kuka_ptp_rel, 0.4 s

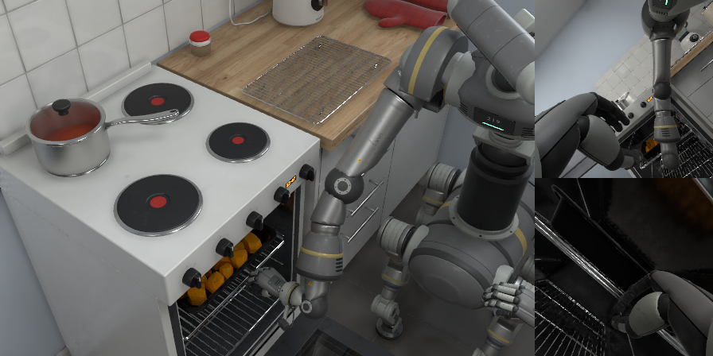R joints 76 15 -108 31 24 -95 146, 623 -397 542, 0 -67 -74, 0 -74 67, 3, tips 13 31 104, 18 48 105, 3 45 104, -10 48 102, -23 50 92. L joints 119 70 -122 106 7 55 53, 546 167 855, 0 -74 -67, 0 67 -74, 36, tips 13 -15 105, 18 -64 106, 3 -63 105, -10 -64 102, -23 -66 92. Torso joints 126. Camera 1376 237 1817, -59 -45 -67, -61 79 0

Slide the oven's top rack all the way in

R: PTP_REL {A1 -0.04, A2 0.54, A3 0.15, A4 -0.53, A5 -0.23, A6 1.01, A7 -0.34}
R: GRIP(4.7)
R: SET_middle({middle_x 0.2, middle_y 1.6, middle_z 1.0})
L: PTP_REL {A1 0.02, A2 -0.09, A3 0.02, A4 0.02, A5 0.01, A6 -0.11, A7 0.05}
L: GRIP(35.8)
